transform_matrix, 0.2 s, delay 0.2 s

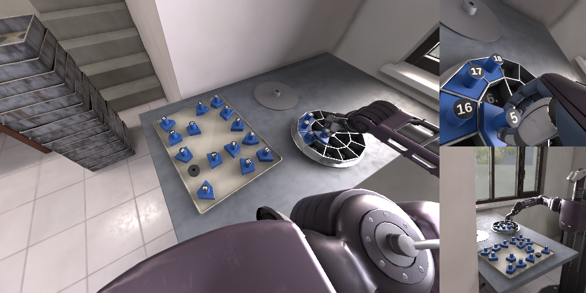R 299 -526 69, -1 2 -100, 72 -70 -2, 18, tips 12 24 105, 20 55 105, 5 55 106, -9 35 50, -18 35 45. Base. Head -20 57. Camera 115 -27 511, 51 -18 -84, -34 -94 0
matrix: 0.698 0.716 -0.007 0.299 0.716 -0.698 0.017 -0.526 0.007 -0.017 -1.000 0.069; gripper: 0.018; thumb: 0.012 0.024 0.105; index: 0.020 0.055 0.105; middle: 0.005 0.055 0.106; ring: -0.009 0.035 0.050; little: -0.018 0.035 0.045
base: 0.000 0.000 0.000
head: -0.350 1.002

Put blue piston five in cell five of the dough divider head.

matrix: 0.698 0.716 -0.006 0.299 0.716 -0.698 0.017 -0.525 0.008 -0.016 -1.000 0.056; gripper: 0.004; thumb: 0.012 0.030 0.104; index: 0.020 0.053 0.105; middle: 0.005 0.051 0.105
